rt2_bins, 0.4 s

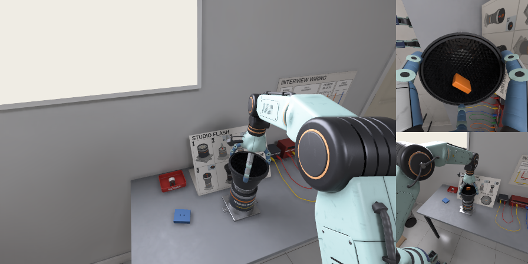R 576 -39 258, 0 2 -100, 91 -42 -1, 142, tips 0 -83 145, 73 40 145, -70 39 146. Base. Camera 62 203 748, 84 -7 -54, -8 -100 0

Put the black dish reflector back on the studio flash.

0 128 128 120 128 128 128 16 128 128 128 128 128 128 128 128 128 128 128 128
